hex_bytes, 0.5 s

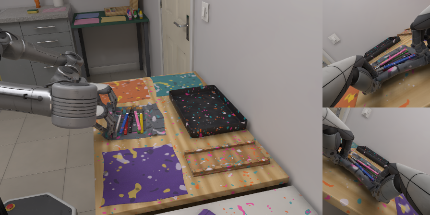R -233 598 896, 29 95 14, 93 -31 21, 0, tips 18 45 133, 24 60 134, 7 58 134, -11 56 131. L -243 597 1054, 31 95 -1, -93 31 -21, 0, tips 18 -45 134, 25 -59 136, 6 -56 135, -11 -52 131. Base. Camera 1427, -2 49 87, 100 4 0

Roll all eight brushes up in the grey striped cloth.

7F67F3803800800800F7F7F579F82580883381980182C81380084A8007FE807801800800800FC27E789B8238087908168017A880D8007A2800800800800
